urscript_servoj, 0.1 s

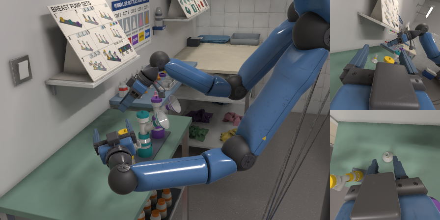R joints -24 35 84 -2 -78 6, 706 52 1012, 61 23 -76, 31 -95 -4, 44. L joints 34 26 68 99 -92 -73, 620 318 1048, 52 -84 15, -85 -49 21, 88. Torso joints 671. Base. Camera 189 1126 1485, 28 -88 -39, -95 -30 -2
servoj([-0.4161, 0.6137, 1.4636, -0.0382, -1.3647, 0.1069]) # right
rq_move(135) # right
servoj([0.5986, 0.4578, 1.1922, 1.7268, -1.6023, -1.2675]) # left
rq_move(15) # left
set_torso([0.671])
set_base([0.000, 0.000, 0.0000])

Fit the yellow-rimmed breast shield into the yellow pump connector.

servoj([-0.3833, 0.6859, 1.2519, 0.0338, -1.2796, -0.0265]) # right
servoj([0.5733, 0.5760, 0.9064, 1.8466, -1.6783, -1.4228]) # left
set_base([0.000, 0.000, -0.0001])
